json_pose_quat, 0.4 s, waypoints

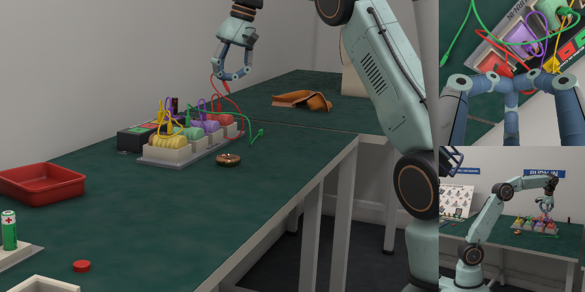R 523 -278 153, 22 15 -97, 93 28 25, 0, tips 0 -5 132, 8 4 133, -8 3 133. Base. Camera -85 1070 381, 40 -88 -26, -91 -42 3
{"arm": {"position": [0.523, -0.278, 0.153], "rotation": [0.044, 0.588, 0.798, 0.124], "gripper": 0.000, "thumb": [0.000, -0.005, 0.132], "index": [0.008, 0.004, 0.133], "middle": [-0.008, 0.003, 0.133]}, "base": [0.000, 0.000, 0.000]}

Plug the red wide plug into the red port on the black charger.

{"arm": {"position": [0.578, -0.230, 0.153], "rotation": [0.119, 0.647, 0.725, 0.204], "gripper": 0.022, "thumb": [0.000, 0.014, 0.114], "index": [-0.020, -0.011, 0.102], "middle": [0.018, -0.010, 0.103]}}
